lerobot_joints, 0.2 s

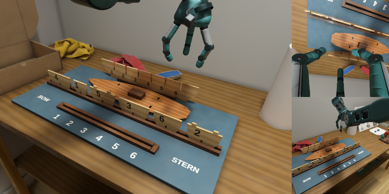R joints 21 54 52 -39 -106 -98, 571 -248 217, -1 6 -100, 41 91 5, 75, tips 0 -52 153, 37 21 153, -37 21 153. Torso joints 826. Camera 7 -351 452, 77 30 -56, 38 -92 3
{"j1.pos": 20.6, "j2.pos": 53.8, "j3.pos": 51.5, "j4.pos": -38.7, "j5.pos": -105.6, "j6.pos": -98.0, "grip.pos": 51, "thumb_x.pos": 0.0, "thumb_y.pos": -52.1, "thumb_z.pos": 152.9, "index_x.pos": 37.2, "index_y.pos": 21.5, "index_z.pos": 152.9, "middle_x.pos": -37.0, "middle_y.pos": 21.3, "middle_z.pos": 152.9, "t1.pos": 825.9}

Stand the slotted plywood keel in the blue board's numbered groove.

{"j1.pos": 15.4, "j2.pos": 52.0, "j3.pos": 54.1, "j4.pos": -37.2, "j5.pos": -101.0, "j6.pos": -103.8, "grip.pos": 37, "thumb_x.pos": 0.0, "thumb_y.pos": -41.1, "thumb_z.pos": 152.9, "index_x.pos": 26.2, "index_y.pos": 15.5, "index_z.pos": 152.9, "middle_x.pos": -26.0, "middle_y.pos": 15.3, "middle_z.pos": 152.9, "t1.pos": 825.9}
